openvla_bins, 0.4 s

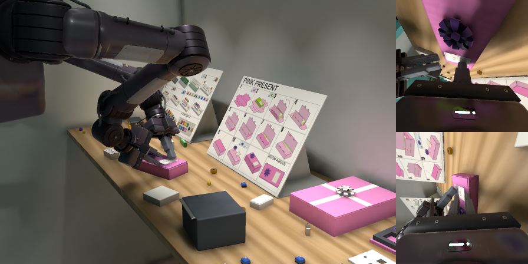R -125 78 1280, 54 38 75, -36 91 -20, 12. L -82 73 1331, 37 86 -36, 63 6 77, 0. Base. Camera 1265, -2 -96 -27

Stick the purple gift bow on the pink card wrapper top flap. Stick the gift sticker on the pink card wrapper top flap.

139 107 81 100 123 153 29 120 125 117 128 128 128 0 128 128 128
